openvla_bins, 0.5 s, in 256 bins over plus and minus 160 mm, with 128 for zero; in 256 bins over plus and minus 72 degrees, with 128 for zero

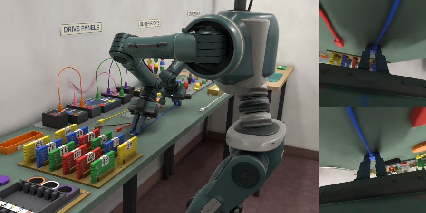R 88 -19 1772, 26 51 82, -91 -15 39, 13. L -91 90 1365, -31 85 -43, 92 14 -38, 13. Base. Camera 1282, 4 -96 -28

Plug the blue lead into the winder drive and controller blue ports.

118 88 109 123 134 144 0 128 90 126 140 119 130 0 128 128 128
